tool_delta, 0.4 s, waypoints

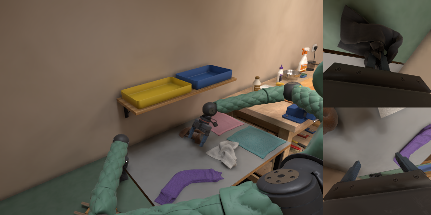R 160 752 1077, -44 87 -25, 50 0 -87, 100. L -305 824 952, -26 95 18, -67 -31 68, 10. Camera 856, -3 43 90, 100 6 0

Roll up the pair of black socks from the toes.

R500500500500501500500 L499511504500500500495
